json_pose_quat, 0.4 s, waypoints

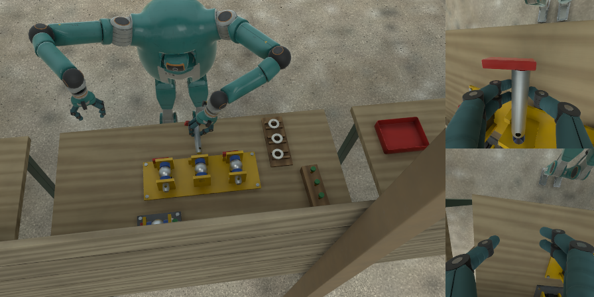R 424 -373 204, 0 0 -100, -19 98 0, 66, tips 0 -42 146, 12 41 147, -12 41 147. L 473 56 77, 4 -41 -91, -1 91 -41, 21, tips 0 20 145, 12 -18 146, -12 -18 147. Base. Camera 1388 30 1558, -48 8 -87, 12 99 2
{"right": {"position": [0.424, -0.373, 0.204], "rotation": [0.002, 0.094, -0.996, 0.000], "gripper": 0.066, "thumb": [0.000, -0.042, 0.146], "index": [0.012, 0.041, 0.147], "middle": [-0.012, 0.041, 0.147]}, "left": {"position": [0.473, 0.056, 0.077], "rotation": [0.021, -0.009, 0.978, -0.208], "gripper": 0.021, "thumb": [0.000, 0.020, 0.145], "index": [0.012, -0.018, 0.146], "middle": [-0.012, -0.018, 0.147]}, "base": [0.000, 0.000, 0.000]}

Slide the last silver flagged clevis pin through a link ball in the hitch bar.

{"right": {"position": [0.423, -0.373, 0.205]}, "left": {"position": [0.479, 0.058, 0.076], "rotation": [0.022, -0.005, 0.976, -0.217], "gripper": 0.006, "thumb": [0.000, -0.012, 0.129], "index": [0.012, 0.007, 0.135], "middle": [-0.012, 0.008, 0.135]}}
